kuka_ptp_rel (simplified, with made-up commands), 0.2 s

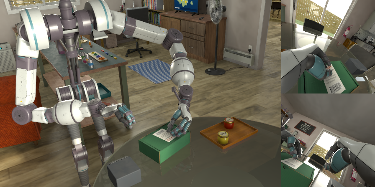R joints 13 21 -51 115 108 37 -98, 543 103 171, 80 27 -53, 51 16 85, 14, tips 21 41 154, 30 75 155, 6 75 154. L joints 45 66 -68 93 -22 13 148, 635 291 103, 5 -82 -57, -100 -6 -1, 12, tips 21 -41 153, 30 -75 154, 6 -73 154. Torso joints 550. Camera 1587 -345 881, -81 40 -43, 48 88 -8

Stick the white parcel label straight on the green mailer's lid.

R: GRIP(17.3)
R: SET_thumb({thumb_x -0.1, thumb_y -3.0, thumb_z 0.0})
R: SET_index({index_x -1.0, index_y 3.0, index_z 0.0})
R: SET_middle({middle_x 0.0, middle_y 3.3, middle_z 0.9})
L: PTP_REL {A1 0.99, A2 0.74, A3 -0.79, A4 0.88, A5 -0.12, A6 -0.30, A7 0.78}
L: GRIP(21.3)
L: SET_thumb({thumb_x -0.5, thumb_y 4.1, thumb_z -0.7})
L: SET_index({index_x 0.0, index_y -3.9, index_z -0.6})
L: SET_middle({middle_x 0.1, middle_y -5.5, middle_z -0.3})
